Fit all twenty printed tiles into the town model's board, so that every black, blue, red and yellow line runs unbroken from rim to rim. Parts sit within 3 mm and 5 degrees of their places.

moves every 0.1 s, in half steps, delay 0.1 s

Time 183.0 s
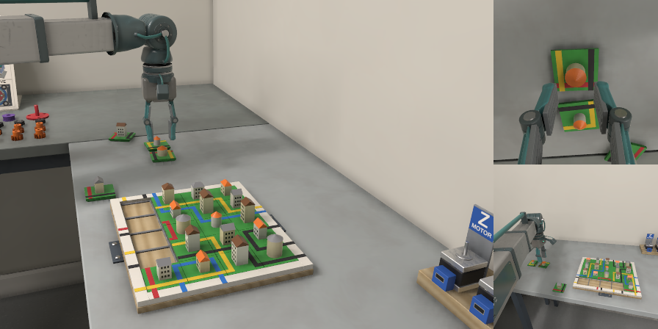C522 R451589505500600500405500469036e430531490

R501542494
R501526498
R500516500
hold
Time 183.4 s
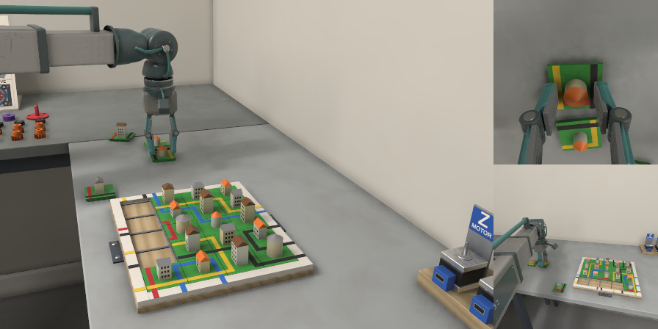C522 R451595504500600500405500469036e431537489

hold
R500500500
R500500500500500500464
hold
hold
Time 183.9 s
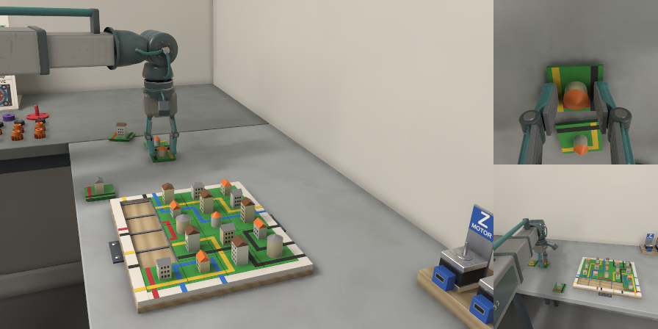C522 R451596504500600500405500469036e431538489

hold
hold
hold
hold
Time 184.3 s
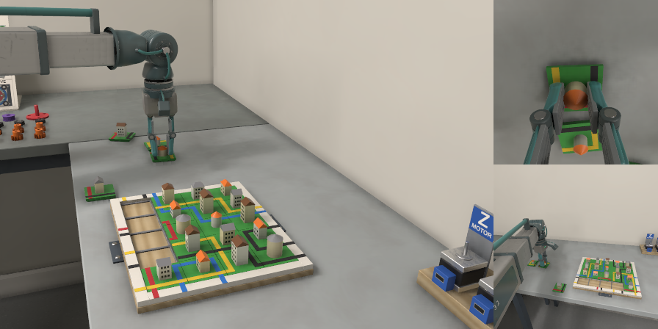C522 R451596504500600500405500469022e431538489

hold
R500486500
R500470500
R501440498
R500416496500498500500
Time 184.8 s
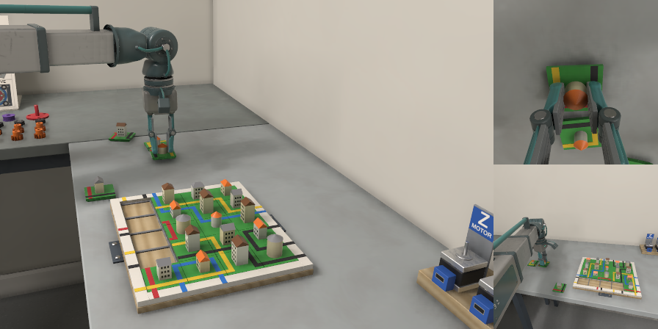C522 R451593504500600500405500469022e431536489

R503408481500490500500
R505414460499480502500
R512440430500466500500
R515466402500456500500
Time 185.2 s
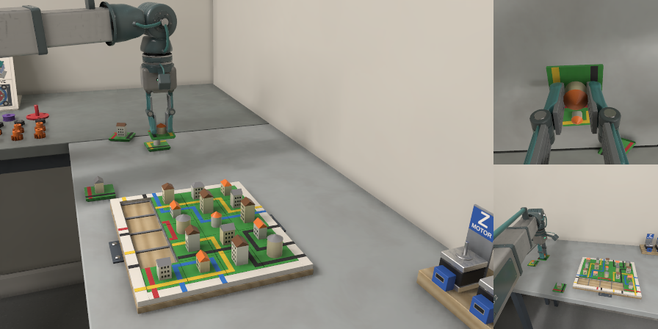C522 R452580500500600500407500464022e431526487

R521486378500446500500
R522496363498440499500
R524500355498438499500
R525500353498436499500
